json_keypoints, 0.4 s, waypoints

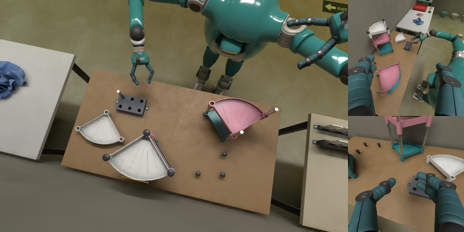R 517 -342 224, 72 40 -57, 49 -87 2, 44, tips 0 -31 146, 12 30 147, -12 30 147. L 325 186 638, 41 -70 -58, -86 -50 0, 126, tips 0 75 145, 12 -74 147, -12 -74 147. Base. Camera 817 -18 1208, -19 -10 -98, -41 91 -1
{"right": {"points": [430.7, -390.2, 292.3, 501.6, -314.6, 223.9, 533.1, -370.1, 225.0], "thumb": [0.0, -30.6, 145.6], "index": [11.5, 30.5, 147.2], "middle": [-11.5, 30.1, 146.5]}, "left": {"points": [275.4, 270.4, 707.3, 261.9, 149.2, 637.7, 388.0, 222.9, 637.9], "thumb": [0.0, 75.1, 145.4], "index": [11.5, -74.1, 146.5], "middle": [-11.5, -74.1, 146.5]}, "base": [0.0, 0.0, 0.000]}

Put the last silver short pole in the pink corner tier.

{"right": {"points": [480.4, -476.4, 219.9, 577.9, -441.0, 151.8, 581.0, -504.5, 152.8], "thumb": [0.0, -30.6, 145.5], "index": [11.5, 30.6, 147.1], "middle": [-11.5, 29.4, 146.4]}, "left": {"points": [275.5, 270.4, 707.2, 262.0, 149.2, 637.5, 388.1, 223.0, 637.8]}}
